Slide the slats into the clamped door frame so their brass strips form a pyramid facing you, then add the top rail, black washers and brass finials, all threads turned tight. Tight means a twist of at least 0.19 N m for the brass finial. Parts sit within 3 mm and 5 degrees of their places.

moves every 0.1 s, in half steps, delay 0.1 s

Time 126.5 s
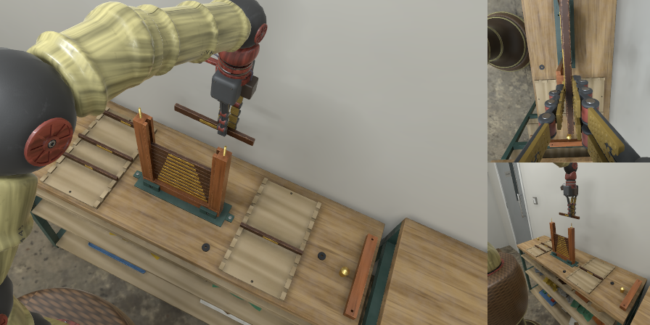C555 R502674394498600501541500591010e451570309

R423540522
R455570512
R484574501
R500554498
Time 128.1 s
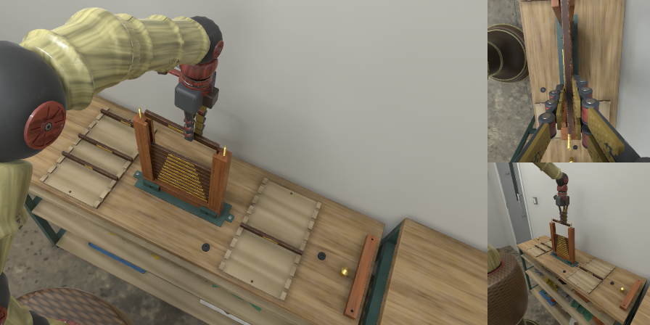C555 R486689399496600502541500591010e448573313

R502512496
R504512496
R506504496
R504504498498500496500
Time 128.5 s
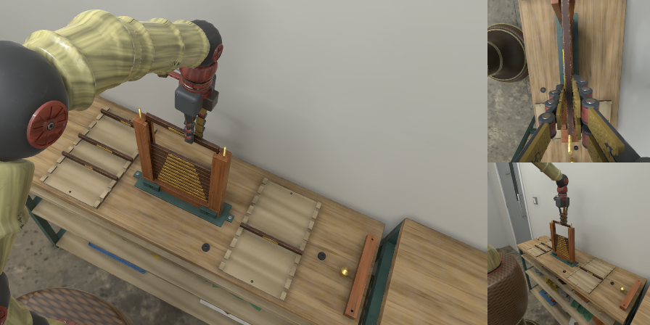C555 R486691399496600501542500591010e449573314

R502510498498500492500
R500526498498498494500
R500550498
R500578500
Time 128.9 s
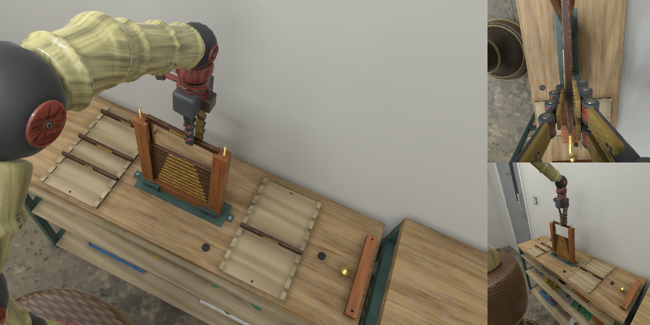C555 R486694399499600501542500591010e449574315

R502584500
R500574500
R500556500
R500534500
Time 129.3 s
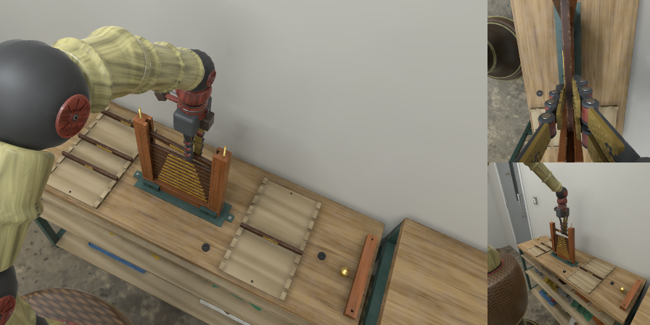C555 R486711399499600500541501591010e451579321

R502516500500500498517
R502508500
hold
hold
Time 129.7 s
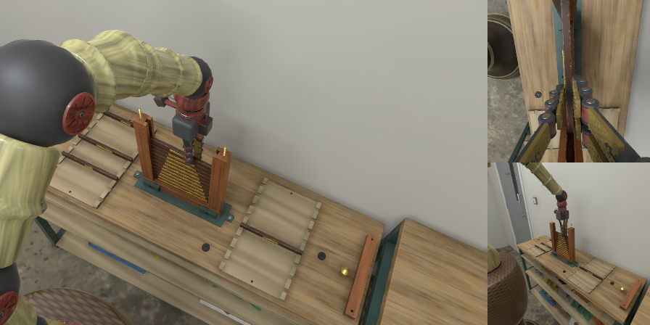C555 R486714399501600499541501591010e452580324

hold
hold
hold
R498496494
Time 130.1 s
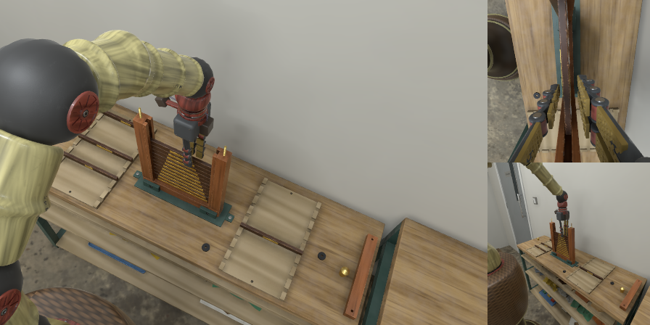C555 R486715399500600499541501591027e452581324

hold
hold
hold
R500474498
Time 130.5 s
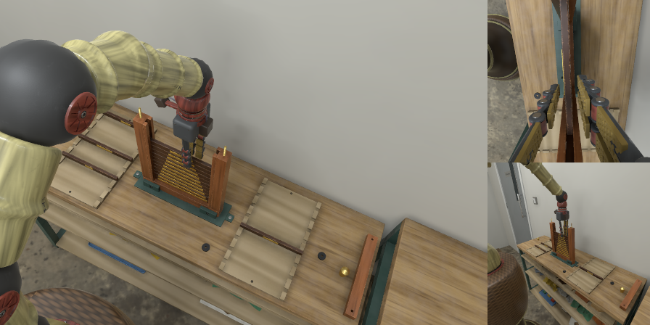C555 R486715399500600500541500591027e452580324

R498450492
R484442467
R465454438
R450472415
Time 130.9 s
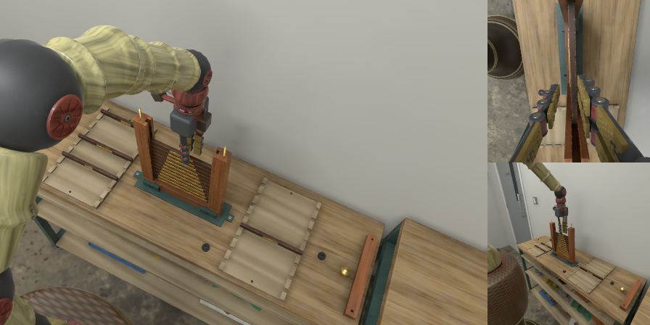C555 R484707395500600500541500591027e450577319

R442490411
R427512428500500500500
R414528462
R406542499
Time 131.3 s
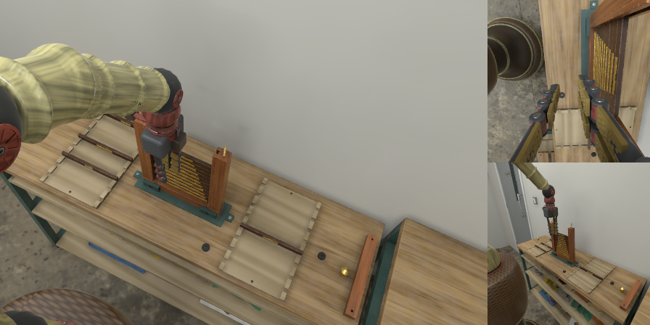C555 R468707380501600501541499591027e440571304

R407550525
R408552538
R408550540
R406550537
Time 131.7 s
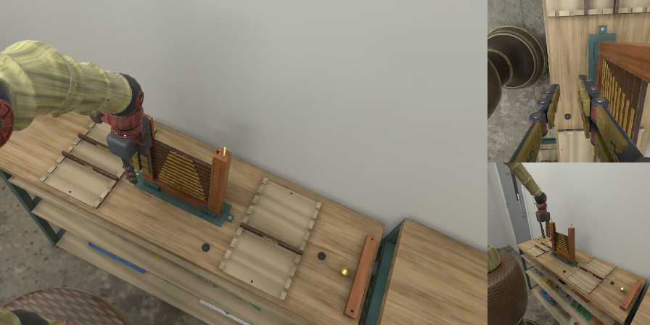C555 R451717385501600500541500591027e437573310

R408550538
R410552542
R414554548
R423556558
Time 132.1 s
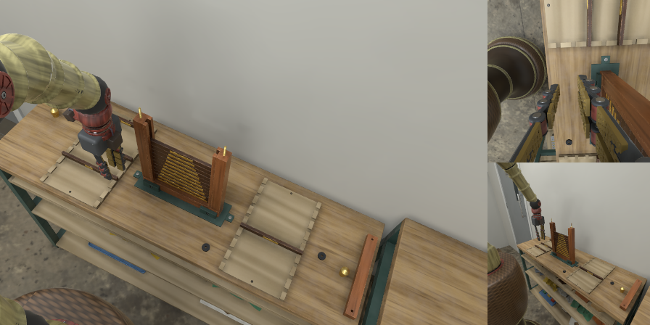C555 R433728394501600499541500591027e431579322

R437558567504500502500
R452560578
R466560586
R483560593
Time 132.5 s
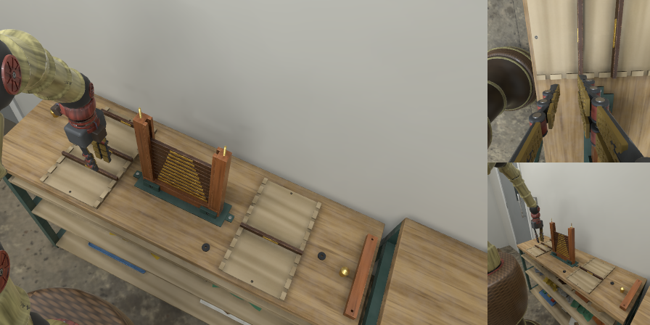C555 R420740408501600500541500591027e425589337

R495558596
R503554592
R506548586
R505536568
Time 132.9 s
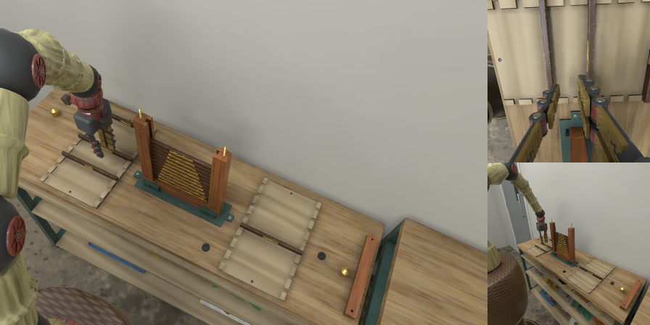C555 R419752427501600500541500591027e424604353

R504524548
R505510524
R504502506
hold
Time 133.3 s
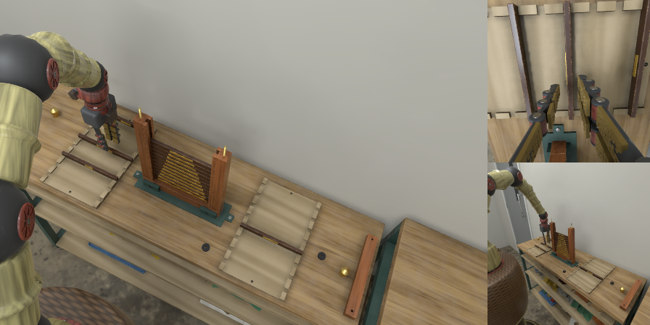C555 R420757435500600500541499591027e424613361

hold
R502510500500502500500
R502524500
R502536498
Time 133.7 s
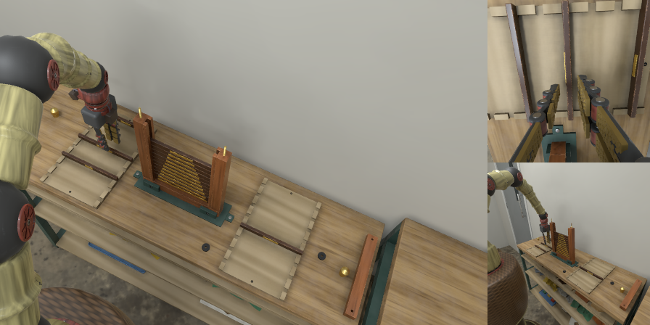C555 R420759436500600501542499591027e424613361

R502536498
R502530498
R502520496500500500473
R502508498
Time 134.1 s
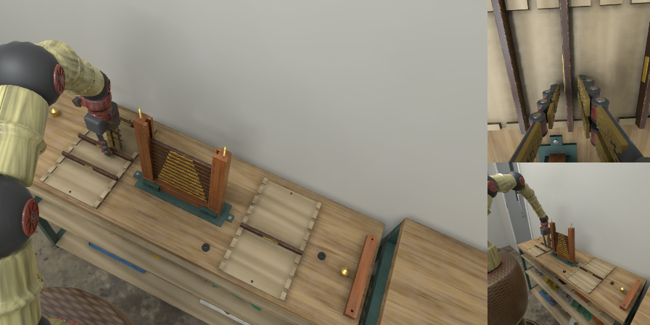C555 R420766436500600500542500591027e424618364

R500500498
R500498498
hold
hold
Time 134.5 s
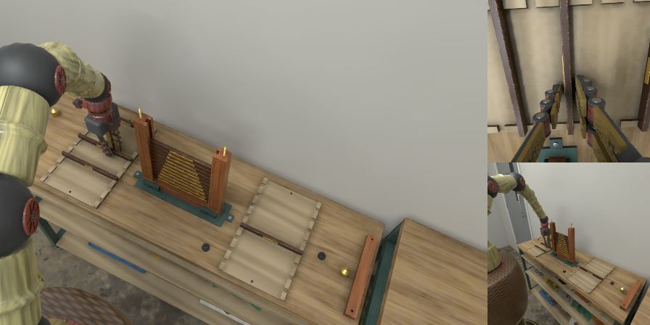C555 R420767436500600500542500591017e424620365

hold
hold
hold
hold
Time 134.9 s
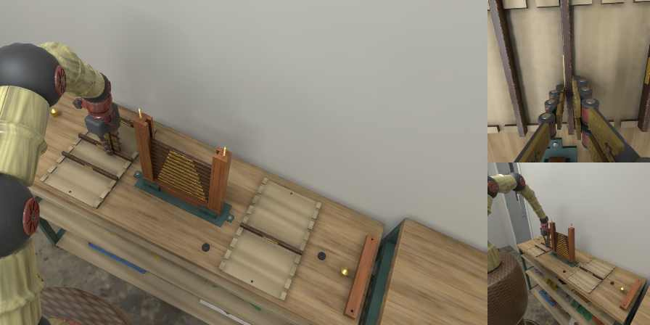C555 R420767436500600500542500591010e424620365

hold
R500494498
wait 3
R500472496
R502446496
R504412494
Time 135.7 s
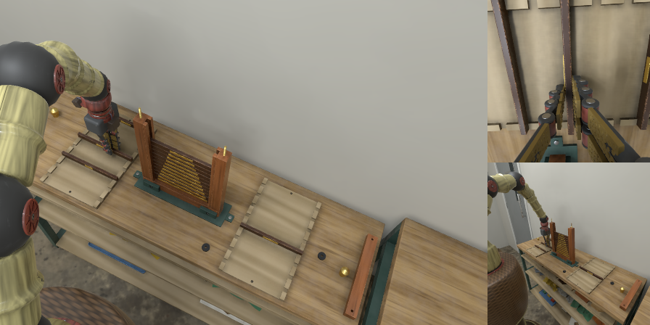C555 R420764436500600500542499591010e424619364

R506396490
R508382490
R511380489
R511380489
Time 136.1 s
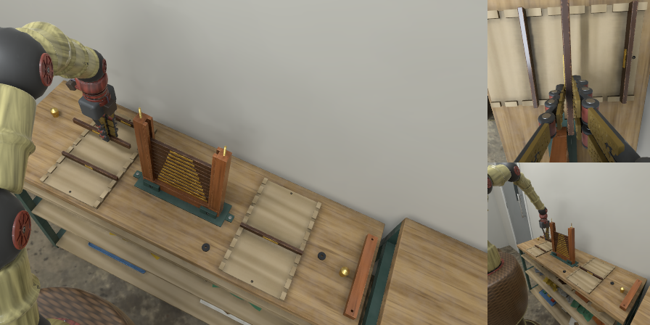C555 R421744434500600501542499591010e425606356

R511380489
R509380488
R508380490
R511380489
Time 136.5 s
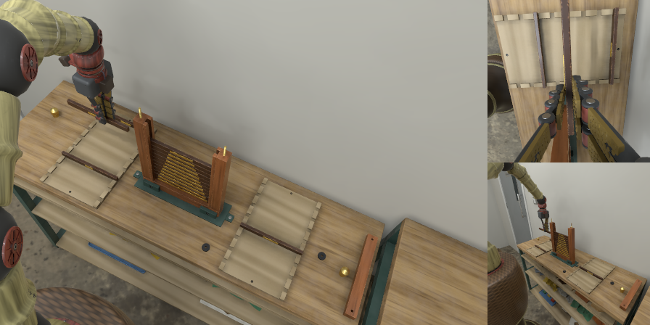C555 R423717433500600501542499591010e427590343

R513380487
R517382483
R525384481
R541390474
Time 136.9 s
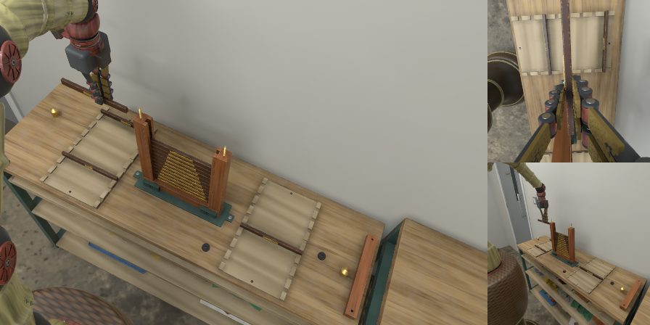C555 R426697430500600501542499591010e428583336

R556398467498500502500
R570416459
R584432454500500502500
R595454449500500502500
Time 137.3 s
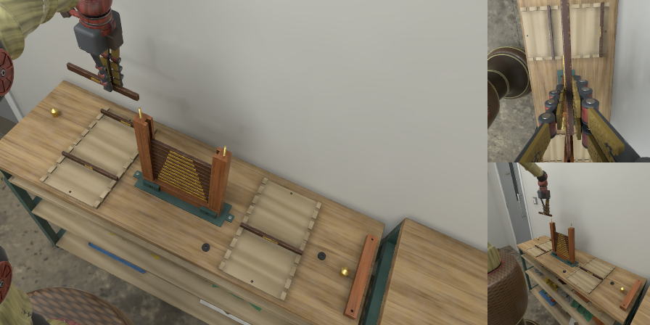C555 R439678423499600501542500591010e433574323

R601468447500500502500
R603484447
R605492447500500502500
R603496445
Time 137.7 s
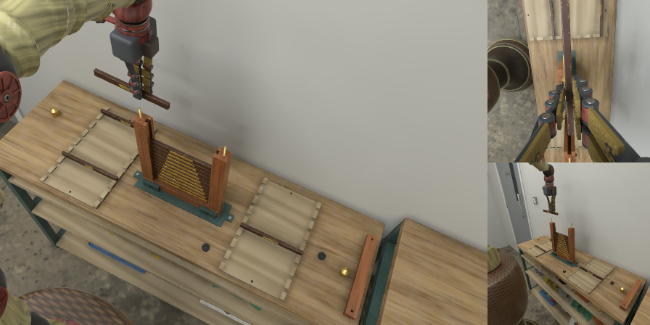C555 R457674414497600501542500591010e438571316

R605498445
R603502445500498500500
R599512449
R572540463500500500500
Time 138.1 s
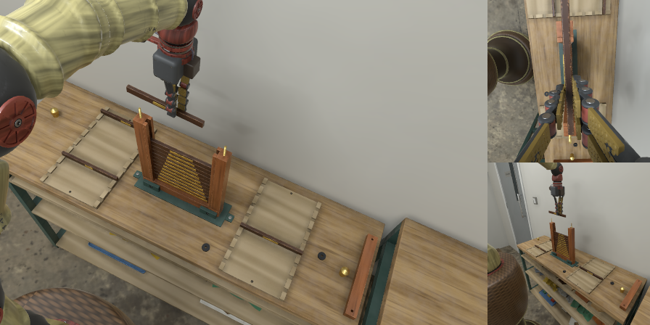C555 R478674403495600502541500591010e443570310

R541568478
R512572491
R500554496
R496526498
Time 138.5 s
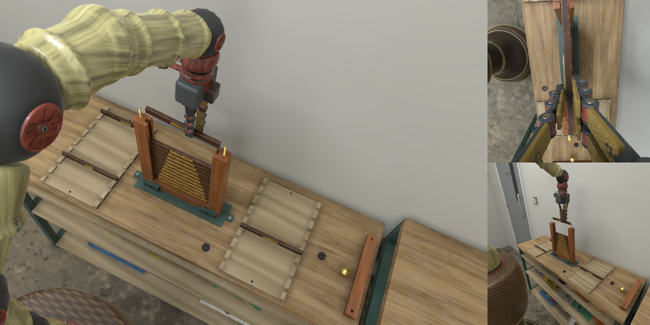C555 R486687399495600501541501591010e448572312

hold
hold
hold
R500506498
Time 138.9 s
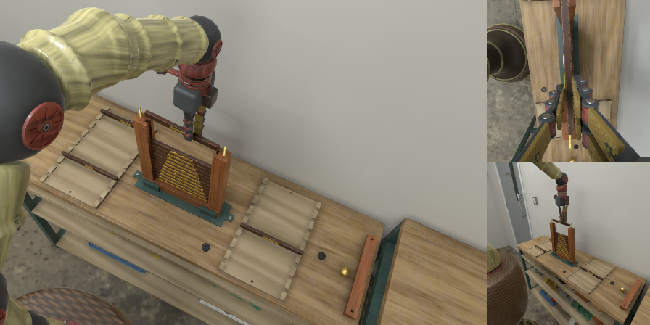C555 R485689399496600501541500591010e448573313

R500512500
R502512498502498500500
R504502496
R504502494500498496500
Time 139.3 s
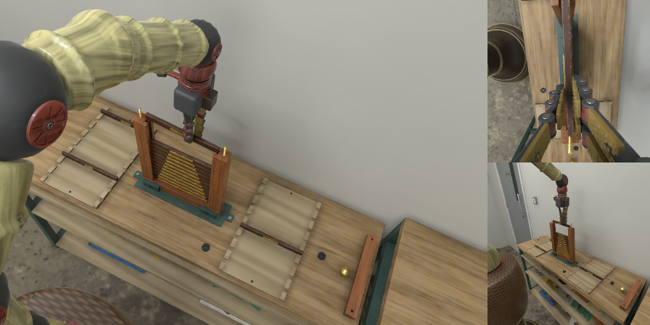C555 R485691399496600502541500591010e449573314

R504508496496500494500
R502522498496500494500
R500538500
R502556500
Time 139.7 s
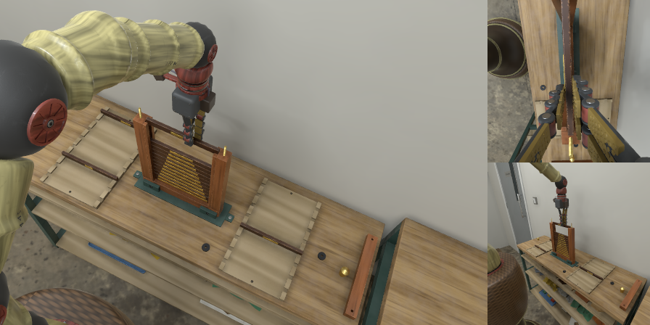C555 R486695399499600500541501591010e448574315

R502566500500500500500
R500560500
R500546502
R500526500
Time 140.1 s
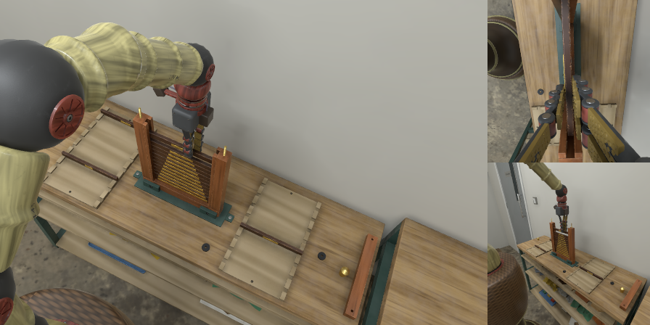C555 R485707399500600499541501591010e450578320

R502514500502500500517
R502504500
R502502500
hold
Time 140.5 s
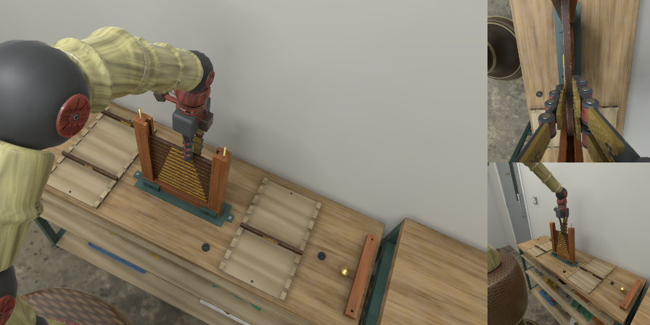C555 R485710399499600500541501591011e451579322

hold
hold
hold
hold
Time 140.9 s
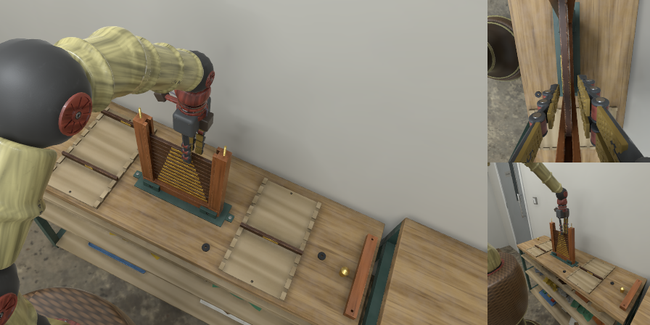C555 R486710399500600500541500591027e451579322

hold
hold
hold
hold
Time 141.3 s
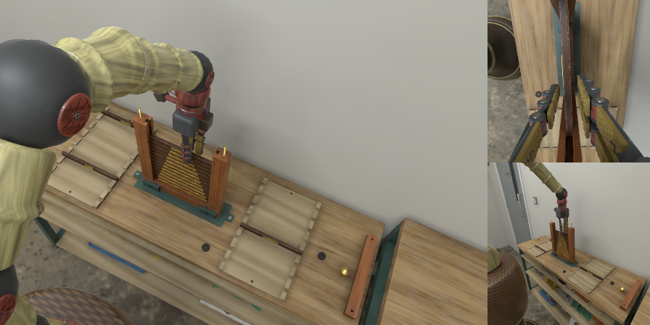C555 R486710399500600500541500591027e451579322

R500474496
R498452492
R488442467
R471454435
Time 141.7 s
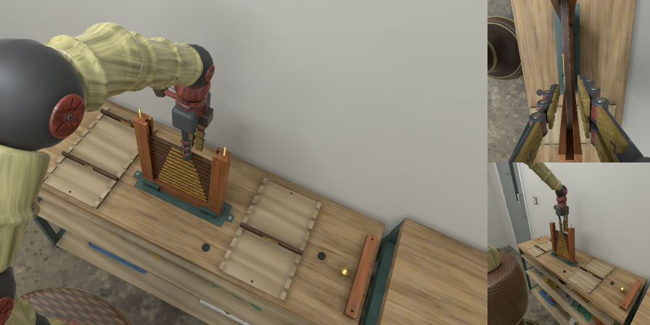C555 R485705399500600500541500591027e450577319

R460472410
R461490400
R485514401
R518532411
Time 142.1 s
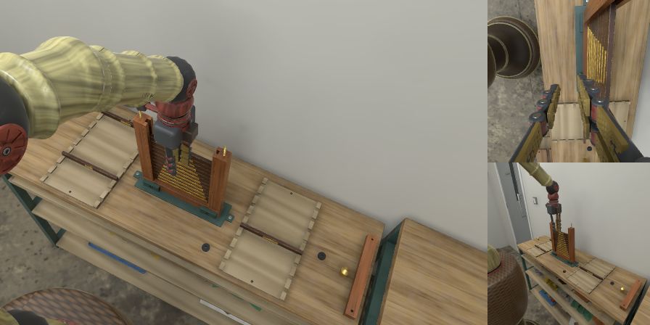C555 R478701378500600501541499591027e442570302

R555546431
R579552448
R590556458
R592556460
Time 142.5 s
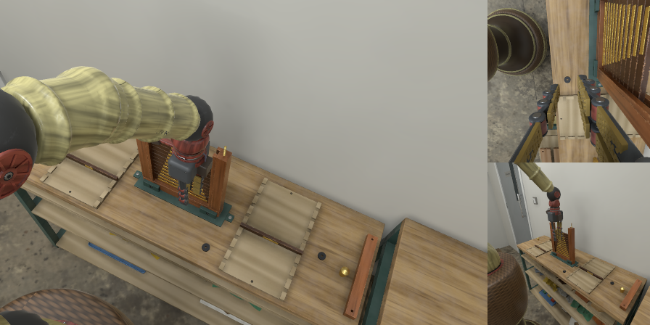C555 R491712367499600500541500591027e449572302

R590556458
R590556458
R590554460
R590556462
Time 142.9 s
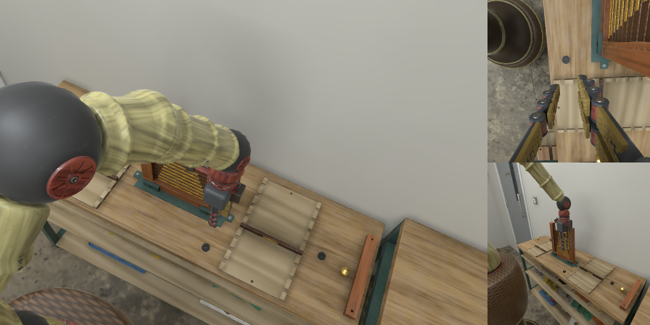C555 R507722360499600500541501591027e458576306

R592558468
R591560476
R593562491
R590564502
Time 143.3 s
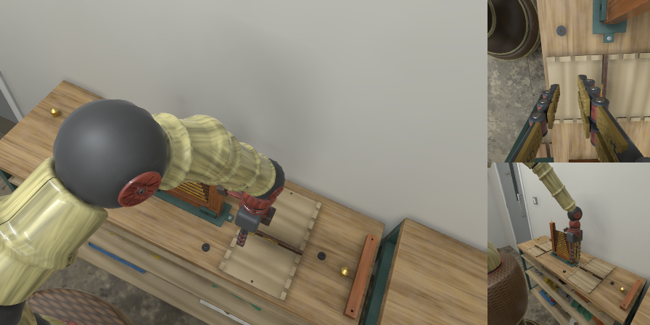C555 R525735354498600500541501591027e472584310

R587566518
R583564532500500496500
R576560544
R566554547502500496500
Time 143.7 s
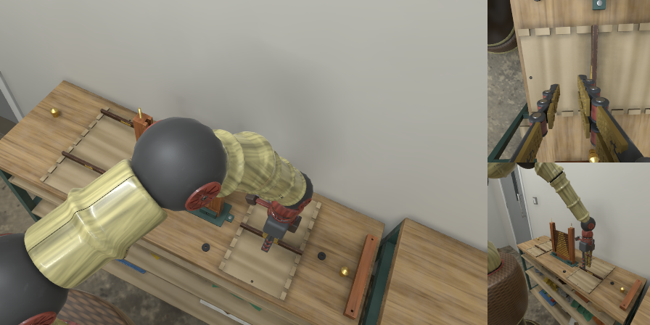C555 R543748358499600499541501591027e488597317

R548542540
R533528530
R515510517
R504500506
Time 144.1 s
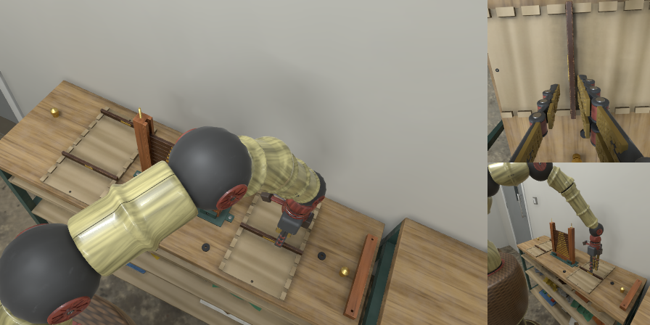C555 R553757366499600500541500591027e496609323

hold
hold
hold
hold
R496498500
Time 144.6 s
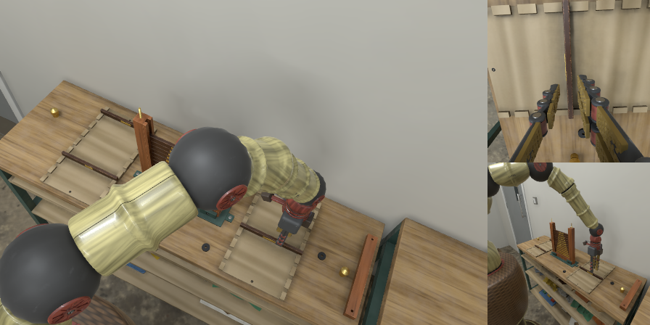C555 R553757366500600500541500591027e497609323

R496498502
hold
hold
hold
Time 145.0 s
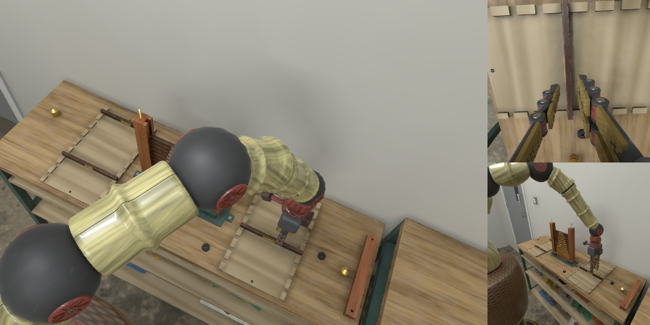C555 R553757366500600500541500591027e497610323

R498508498
R498522498
R496536498
R498538500
R498530500
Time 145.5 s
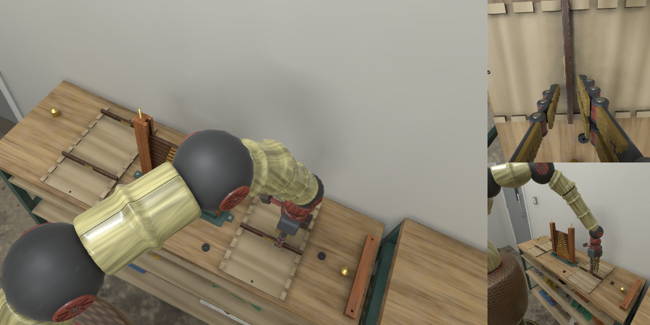C555 R553762366500600500541500591027e498612324

R498518500500500498473
R496508498
R498502498
hold
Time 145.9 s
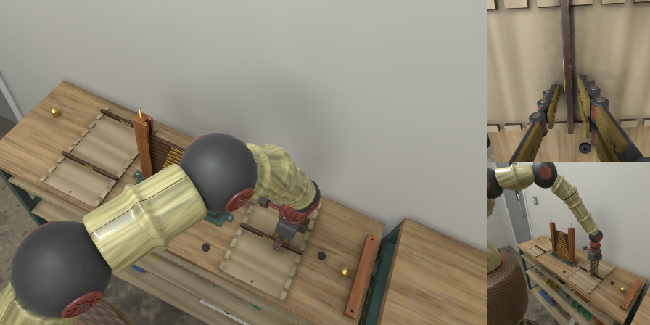C555 R553767366500600500541500591027e500616326

hold
hold
hold
hold
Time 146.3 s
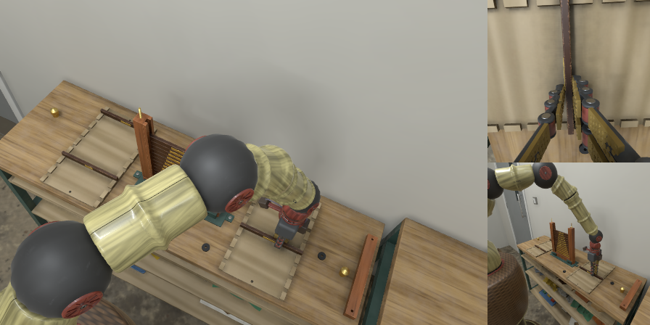C555 R553767366500600500541500591010e500616326

hold
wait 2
R496494498
hold
hold
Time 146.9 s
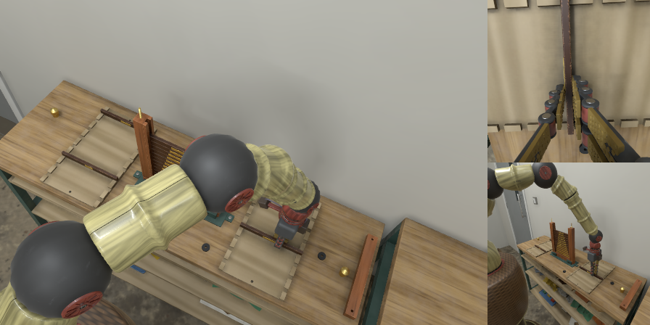C555 R553767366500600500541500591010e500616326

hold
R498474500
R498446500
R496412502
R490394502
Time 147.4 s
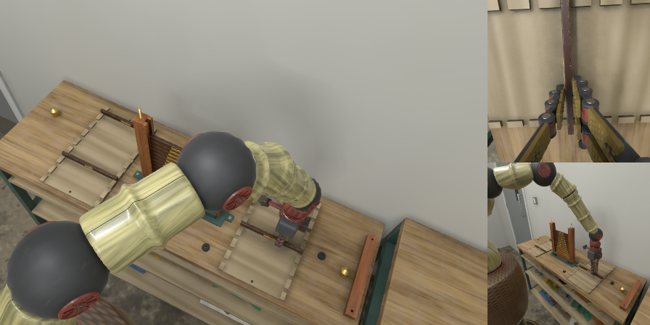C555 R553761366501600500541499591010e496610324

R490382504
R488382505500500502500
R488382505
R488380505
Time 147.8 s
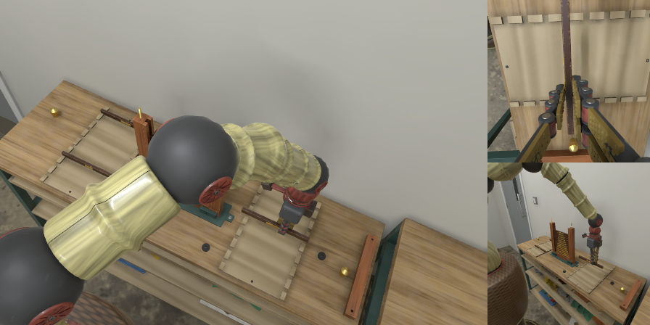C555 R551741367501600501541499591010e490599320

R488380505
R490378506
R488380505
R486380505
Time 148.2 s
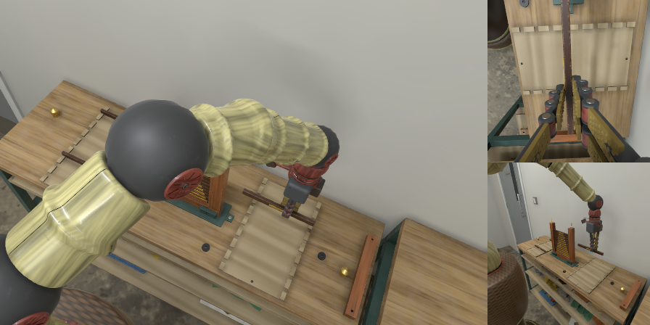C555 R549717368501600501541499591010e481588314

R478384509
R471384513
R457390520
R443400525
